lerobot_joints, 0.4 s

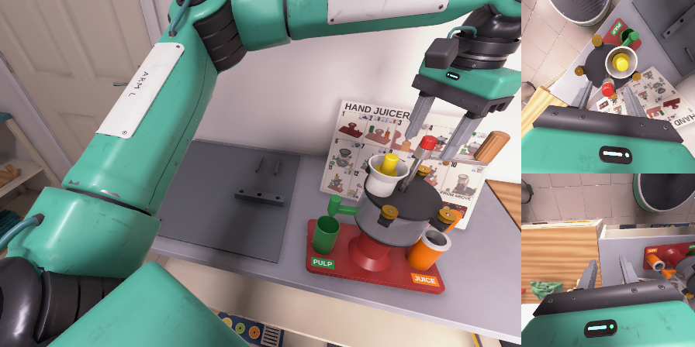R joints 120 60 -93 95 -72 111 -172, 545 -391 361, 0 0 -100, -50 87 0, 43. L joints 118 18 -92 87 116 -98 35, 560 19 355, 0 0 -100, 57 82 0, 60. Torso joints 545. Base. Head 36 40. Camera 124 48 566, 62 45 -64, 59 -81 0
{"right_j1.pos": 119.8, "right_j2.pos": 60.0, "right_j3.pos": -93.0, "right_j4.pos": 95.2, "right_j5.pos": -72.4, "right_j6.pos": 111.1, "right_j7.pos": -171.6, "right_grip.pos": 39, "left_j1.pos": 117.9, "left_j2.pos": 18.3, "left_j3.pos": -92.1, "left_j4.pos": 86.7, "left_j5.pos": 116.0, "left_j6.pos": -97.9, "left_j7.pos": 35.3, "left_grip.pos": 54, "t1.pos": 545.3, "forward.pos": 0.0, "left.pos": 0.0, "turn_left.pos": 0.0, "pan.pos": 36.1, "tilt.pos": 40.0}

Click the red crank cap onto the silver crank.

{"right_j1.pos": 119.9, "right_j2.pos": 60.0, "right_j3.pos": -92.9, "right_j4.pos": 95.3, "right_j5.pos": -72.4, "right_j6.pos": 111.1, "right_j7.pos": -171.5, "right_grip.pos": 39, "left_j1.pos": 120.4, "left_j2.pos": 19.0, "left_j3.pos": -90.6, "left_j4.pos": 86.6, "left_j5.pos": 118.3, "left_j6.pos": -100.4, "left_j7.pos": 35.6, "left_grip.pos": 54, "t1.pos": 545.4, "forward.pos": 0.0, "left.pos": 0.1, "turn_left.pos": 0.0, "pan.pos": 36.0, "tilt.pos": 40.0}
